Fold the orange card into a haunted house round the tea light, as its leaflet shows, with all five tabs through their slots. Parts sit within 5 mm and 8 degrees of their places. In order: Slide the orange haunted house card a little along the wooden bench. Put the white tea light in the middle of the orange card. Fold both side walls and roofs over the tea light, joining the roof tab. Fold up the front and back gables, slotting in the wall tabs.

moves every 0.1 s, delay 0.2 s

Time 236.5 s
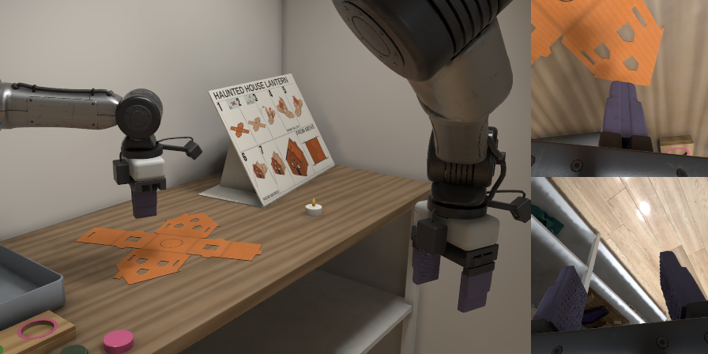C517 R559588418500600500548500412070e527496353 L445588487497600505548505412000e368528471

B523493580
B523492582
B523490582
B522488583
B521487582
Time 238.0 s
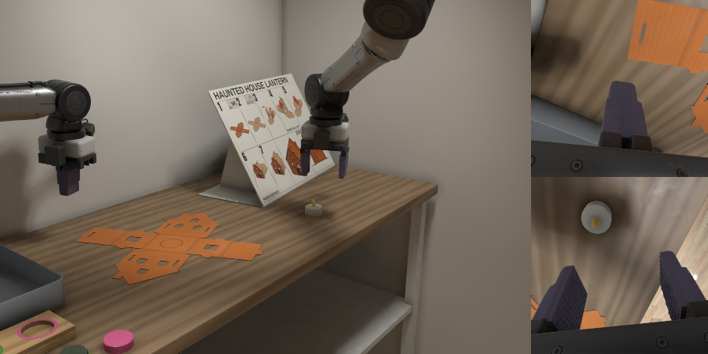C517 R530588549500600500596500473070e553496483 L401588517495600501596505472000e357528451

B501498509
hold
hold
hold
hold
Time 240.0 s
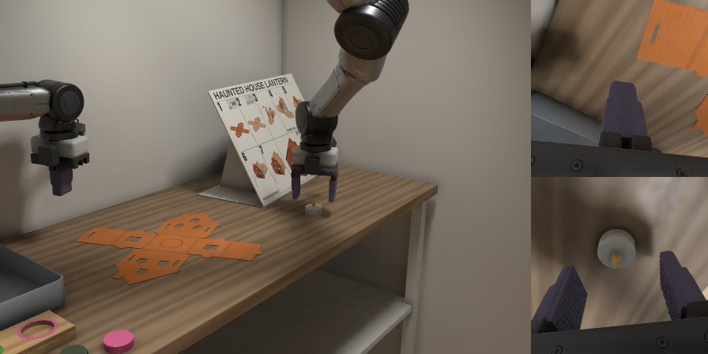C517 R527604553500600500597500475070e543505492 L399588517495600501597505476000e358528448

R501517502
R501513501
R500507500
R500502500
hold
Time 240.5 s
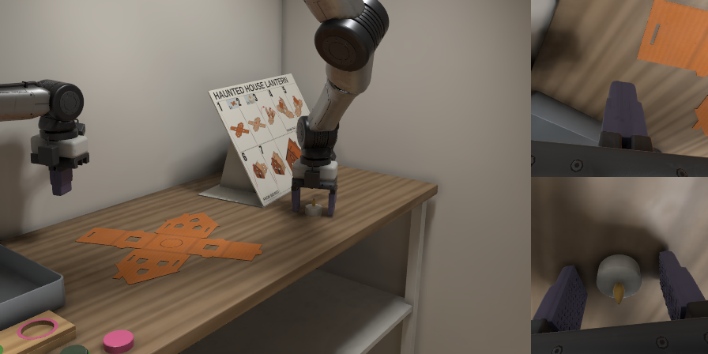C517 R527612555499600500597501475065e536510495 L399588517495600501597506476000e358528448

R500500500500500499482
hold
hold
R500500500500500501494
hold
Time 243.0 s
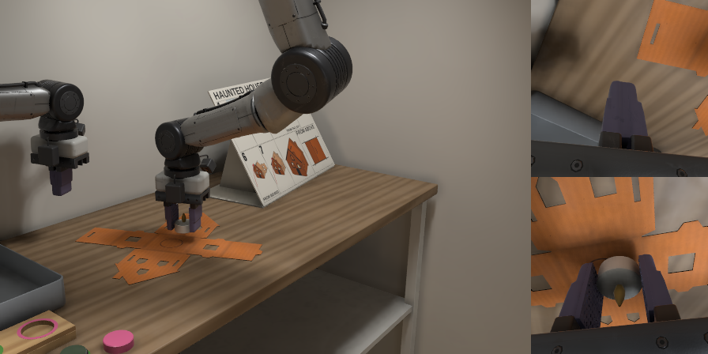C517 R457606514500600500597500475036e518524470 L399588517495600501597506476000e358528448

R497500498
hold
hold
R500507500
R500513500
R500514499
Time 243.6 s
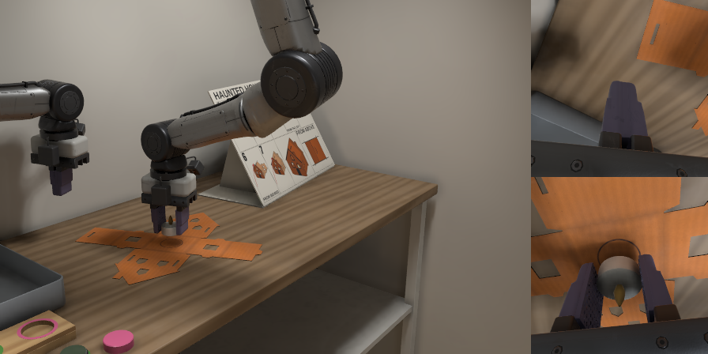C517 R453606511500600500597500475036e514526468 L399588517495600501597505476000e358528448

R500511499500500500520
hold
hold
hold
hold
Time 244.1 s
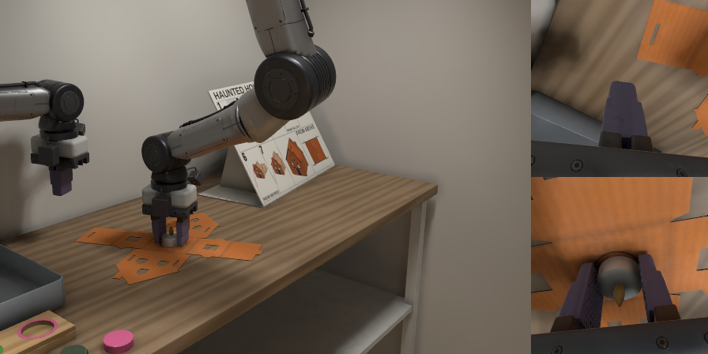C517 R453612511500600500597500475036e511527469 L399588517495600501597505476000e358528448

hold
hold
hold
R500491500 L500502501
R501481500 L501505502
R506471499500500499500e517494499 L502508504
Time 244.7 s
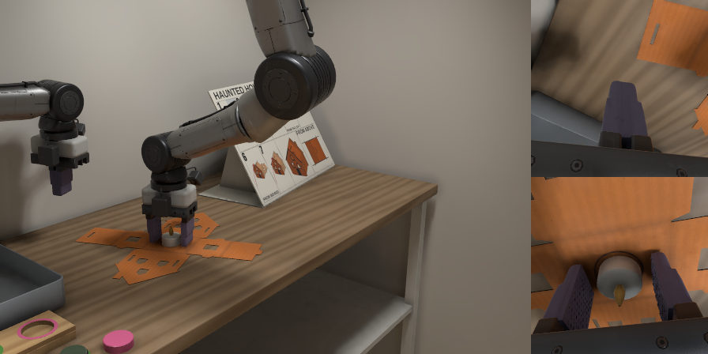C517 R453612511500600500597500475056e511527469 L399588517495600501597505476000e358528448

R514469497 L502509505
R529480494 L502512506
R544495489499500499460 L503514507
R552504488499500498460 L504515507
R553506488500500498460 L503516508500501500500
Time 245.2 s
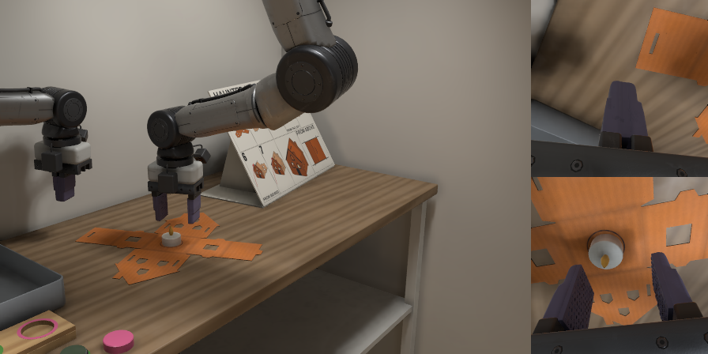C517 R459599510500600500597500476056e521523467 L399592519495600501597506476000e360528450

R552506488500500498460 L503516507
R552506487499500498460 L503514506
R549506488499500498466e529476498 L502511506
R544505489 L501509505
R535504492500500499500 L501507503
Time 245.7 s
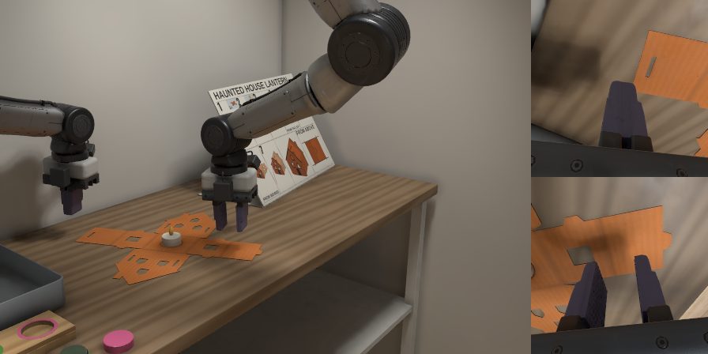C517 R486602503504600499597496476025e539511462 L401601522495600501597505476000e365527456

R523503494 L501505502
R511501497 L500502502
hold
R500500500
hold
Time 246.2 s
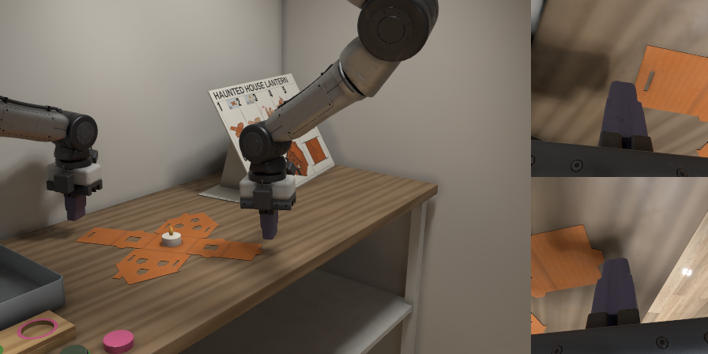C517 R502604499505600498597495475000e548503461 L402604524495600501597505476000e368526458

hold
hold
R499506500 L501505500
R498512500 L501511499
R497517500 L502516499
R497519500 L503518500501500499500
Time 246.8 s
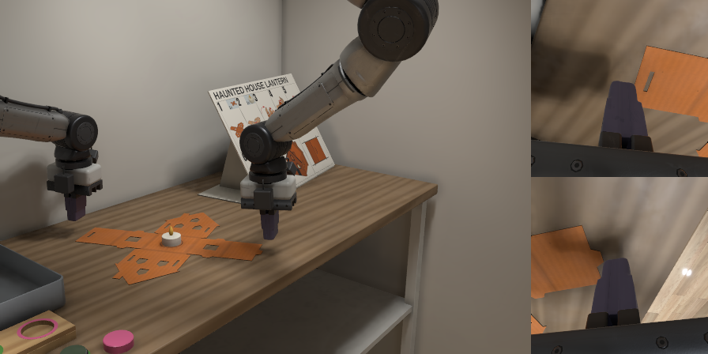C517 R502605499505600498597495476000e547504461 L402605524495600501597505476000e368526458

R497516500 L503515500
R497510501 L502511499
R497505501 L503505500
R498501501 L504501500
R498500501
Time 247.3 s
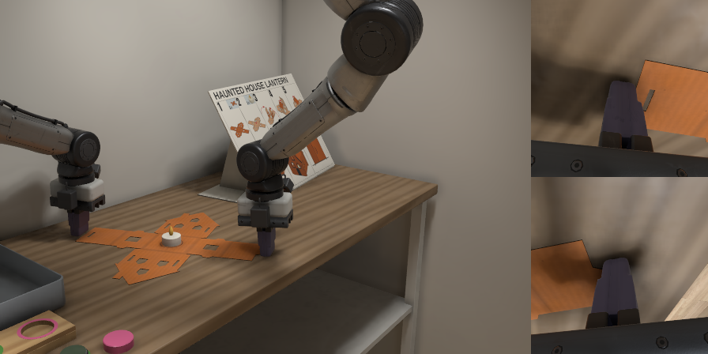C517 R501613499505600498597495476000e542509461 L403613524495600502597505476000e372525461

hold
R498498500 L501498499
R498496500 L501495499
R498492501 L502491499
R497487501 L503487499
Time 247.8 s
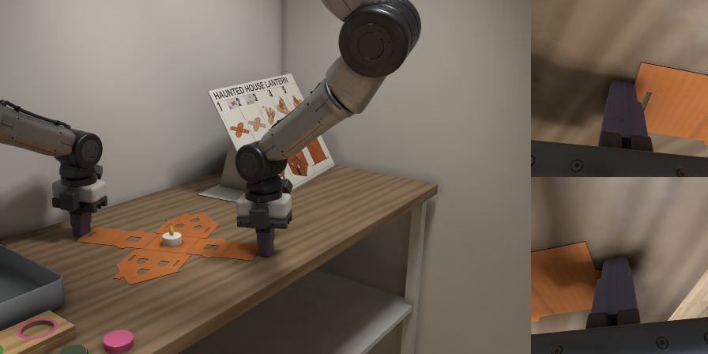C517 R500613499506600498597494476000e541509461 L404613524495600502597505476000e373525461

R495484501 L505483499
R494483501 L507482499
R491483502 L509482498
R489483503 L511482497
R488485503 L513484496
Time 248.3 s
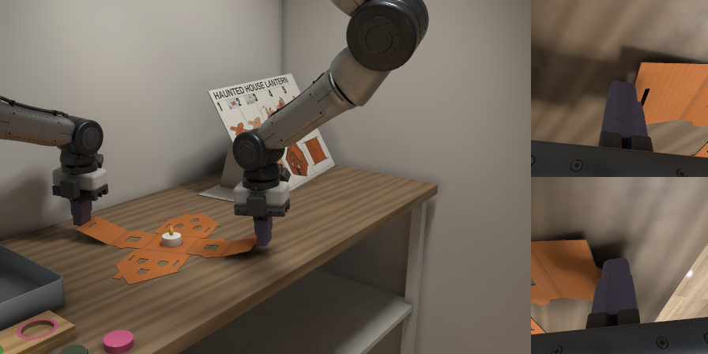C517 R499606500506600498597494476000e544507461 L405605523495600502597505476000e370526458

R488488503 L513487496
R490492503 L511491497
R493496502 L507495498
R500502500 L499502500
R506507498 L492508502
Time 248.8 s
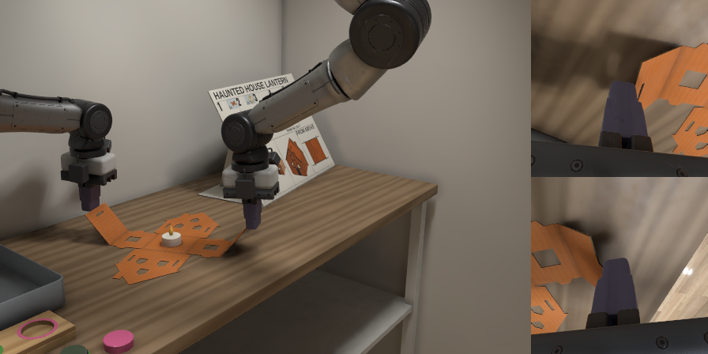C517 R494599501505600498597494476000e545506461 L410598522495600502597505476000e371527456

R510512498 L488514503
R511515497 L488516503
R509515498 L490516502
R507513498 L492514502
R506511498 L494512501
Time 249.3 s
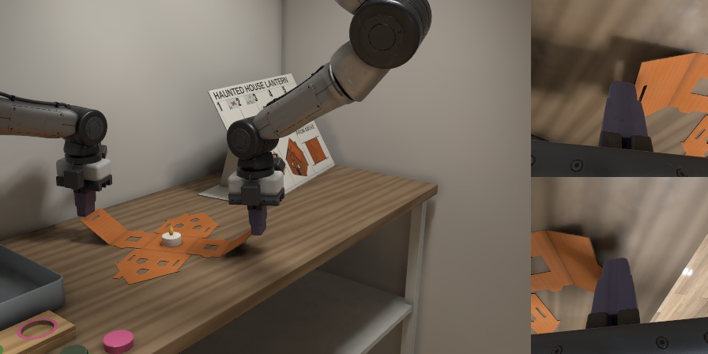C517 R497603500505600498597494476000e545506461 L407602523495600502597505476000e370526457

R506509498 L494509501
R504506499 L496505501
L498502501
hold
hold
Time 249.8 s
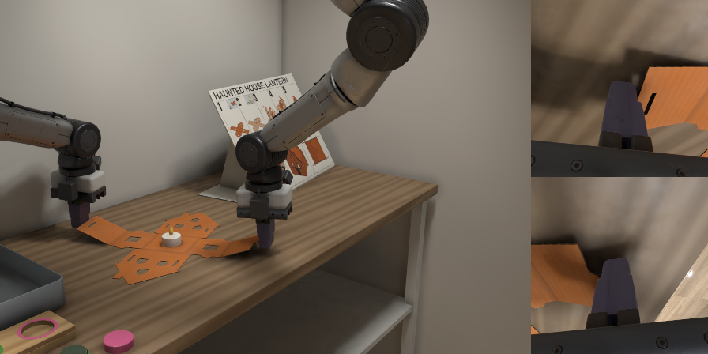C517 R500608499505600498597495475000e544507461 L404608524495600502597505476000e371526458

R499504500 L501504499500500501500
R498508501 L502508499
R497508501e496505504 L502508499
R498505501 L501506500
L501503500
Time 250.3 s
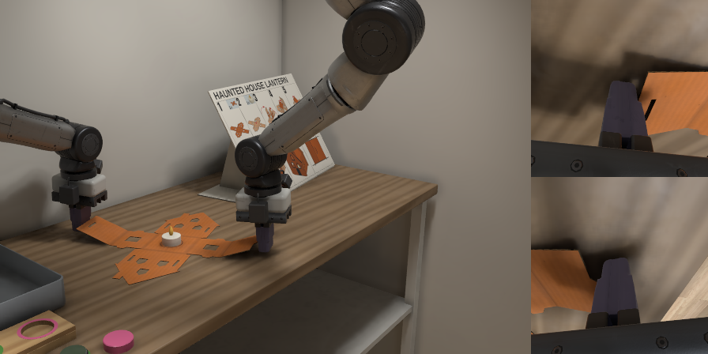C517 R500611499505600498597495475000e542508461 L404610524495600502597506476000e372526459

R499500500 L502499499499501500500
R497497500501499502500 L503496499499501498500
R495493501501499504500 L505492499499500496500
R493490502502500506500 L508490498498500494500
R491488503502500507500 L510488497498500493500e493501496
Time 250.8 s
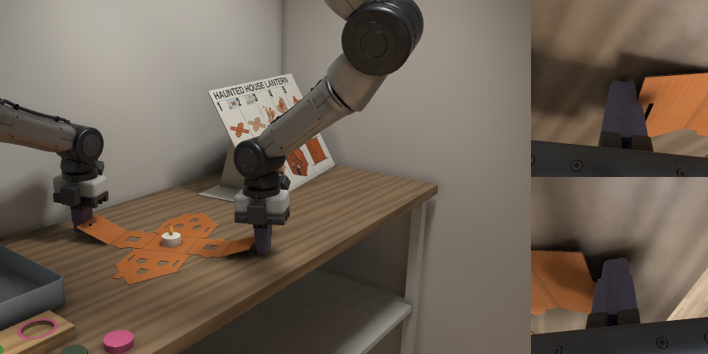C517 R499611500503600499597497476000e542509462 L405610523496600501597504475000e372526460

R488488503502500508500 L512488496498500492500
R487489503502500508500 L513489496498500492500
R488492502501500507500 L513491496498500493500
R490494502501500505500 L511493497499500495500
R491491502501500501500 L509492498500500499500
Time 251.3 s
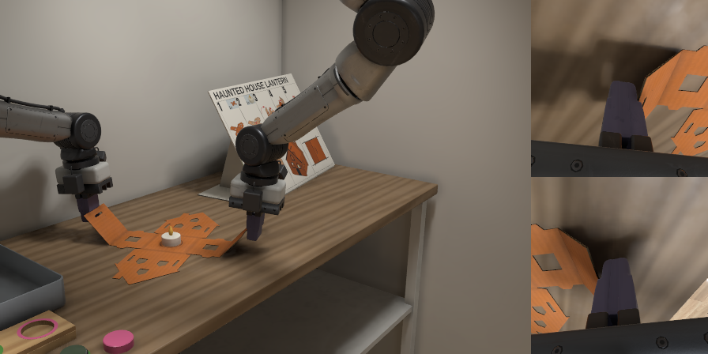C517 R494605501492600502597509476000e546505461 L410604522508600498596491475000e370527457

R492488502500500498500 L509488498500500502500
R489484503499500497500 L512483497500500503500
R486481504499500497500 L516480496501500503500
R481481505 L521480495
R479482505 L523482495
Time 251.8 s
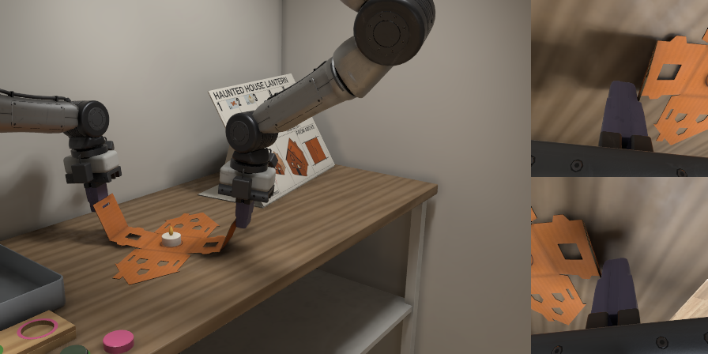C517 R488598502491600502597510476000e546505461 L417597520509600497596490475000e371527455

R479484505500500501500 L522485495499500499500
R480487505501500504500 L521487495499500496500
R481490504501500506500 L520490495498500494500
R482493504502500508500 L519493495498500492500
R483495505502500509500 L518495496498500491500
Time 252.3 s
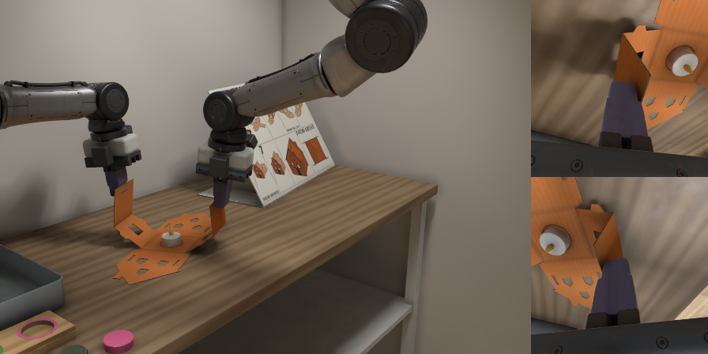C517 R478590505488599503596512476000e544508462 L428588518512599497596488475000e376528453

R484496504502500510500 L518497495498500490500
R484497504503500511500 L517498496497500489500
R485499503503500511500 L516499496497500489500
R485501503503500511500 L514501496497500489500
R486501503503500512500 L514502496497500489500
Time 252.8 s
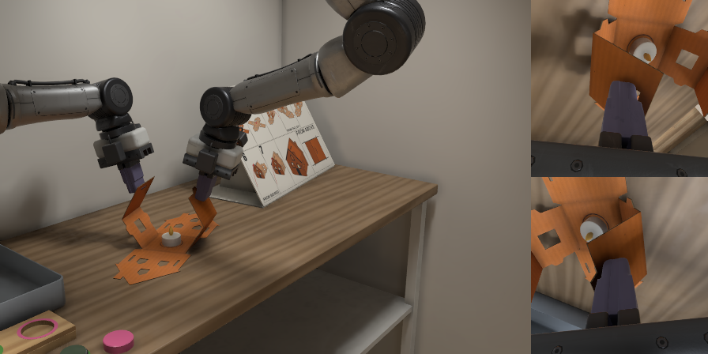C517 R469587507473596507593528477000e543508461 L437586515527596493593472476000e379528452

R486502503502500511500 L512501497497500489500
R488503503502500510500 L511500498498500490500
R488503503502500508500 L509500498498500492500
R491503502502500507500 L508500498498500493500
R492502502501500505500 L506501498499500495500
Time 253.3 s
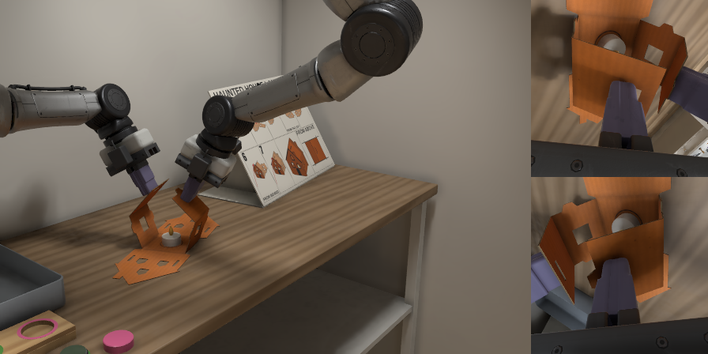C517 R461588509453587512585549479000e542509462 L444586514547588488585452478000e382528451

R495502502501500503500 L504501499500500497500
R497501501
hold
hold
hold
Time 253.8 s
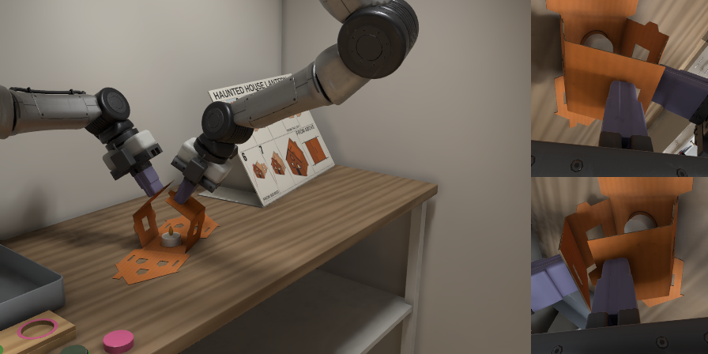C517 R458589510448584513582554480000e541510463 L446587513552584487582446479000e383528450

hold
R498499500 L502499499
R497499500 L503498499
R496498501 L504497499
R496498501 L504498499
L503499499
